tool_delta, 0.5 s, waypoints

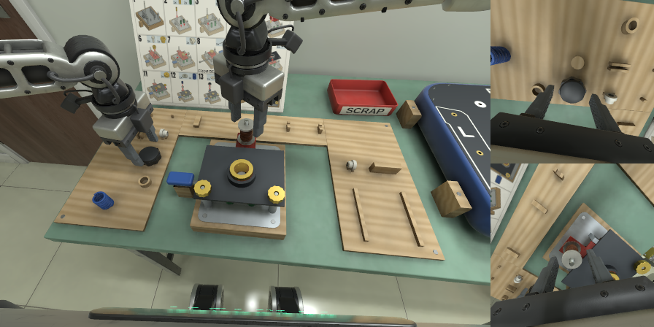R 3 302 310, 0 100 0, 72 0 -70, 50. L -232 390 315, 1 100 0, 22 0 97, 63. Base. Head 2 55. Camera 431, 0 82 57, 100 0 0

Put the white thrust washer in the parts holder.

R500500500500500499450 L500500480500500584500 B500500500 E501500
